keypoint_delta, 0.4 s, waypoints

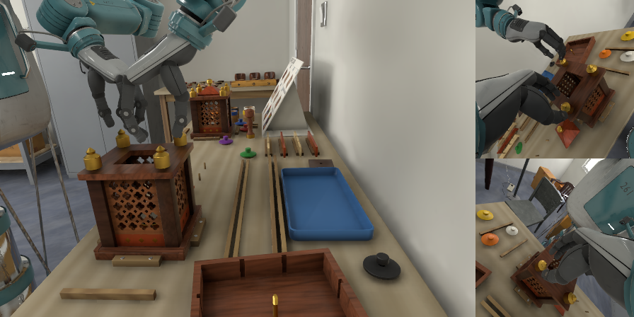R -125 115 455, 0 100 0, -99 0 -10, 36, tips 15 21 124, 24 73 125, 6 72 125. L -228 122 574, 0 100 0, -92 0 40, 35, tips 15 -22 125, 24 -72 125, 6 -72 125. Base. Camera 1153, -2 34 94, 100 5 0

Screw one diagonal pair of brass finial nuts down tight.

R500509500494501499506501500t500505500i499498500m500498500 L500508500507501497493501503t500492499i500502500m500503500 B500500500
